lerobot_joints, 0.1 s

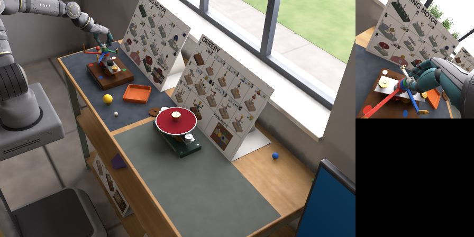R joints 87 -44 111 105 22 30 47, 483 245 149, 6 10 -99, 94 -35 2, 13, tips 12 27 105, 21 52 106, 5 54 105. Torso joints 523. Base. Camera 1 -1200 1043, 38 64 -66, 86 -51 0
{"j1.pos": 87.3, "j2.pos": -44.1, "j3.pos": 110.9, "j4.pos": 105.1, "j5.pos": 22.1, "j6.pos": 29.8, "j7.pos": 46.8, "grip.pos": 16, "thumb_x.pos": 12.3, "thumb_y.pos": 27.2, "thumb_z.pos": 104.6, "index_x.pos": 20.7, "index_y.pos": 51.5, "index_z.pos": 105.7, "middle_x.pos": 4.6, "middle_y.pos": 53.8, "middle_z.pos": 105.4, "t1.pos": 523.5, "forward.pos": 0.0, "left.pos": 0.0, "turn_left.pos": 0.0}

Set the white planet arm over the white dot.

{"j1.pos": 87.5, "j2.pos": -44.0, "j3.pos": 111.3, "j4.pos": 105.3, "j5.pos": 22.1, "j6.pos": 29.2, "j7.pos": 46.2, "grip.pos": 1, "thumb_x.pos": 14.6, "thumb_y.pos": 40.7, "thumb_z.pos": 100.3, "index_x.pos": 18.8, "index_y.pos": 43.0, "index_z.pos": 102.9, "middle_x.pos": 4.6, "middle_y.pos": 48.7, "middle_z.pos": 103.6, "t1.pos": 523.5, "forward.pos": -0.1, "left.pos": 0.2, "turn_left.pos": 0.0}
